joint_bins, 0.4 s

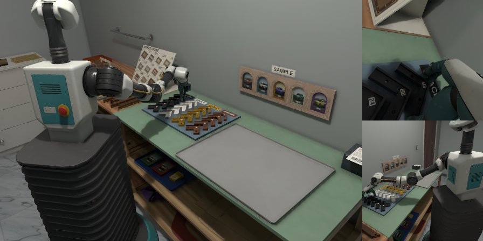R joints 60 10 43 15 -60 -15, 724 -317 36, 3 0 -100, 99 10 3, 69, tips 16 6 125, 24 89 125, 7 90 125, -10 43 56, -22 42 51. Torso joints 268. Base. Camera -895 -680 754, 86 20 -47, 20 -98 -6

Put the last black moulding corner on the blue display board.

129 128 123 129 132 127 143 128 128 128 128 128 128 128 128 128 128 128 128 128 128 128 128 128 128 128
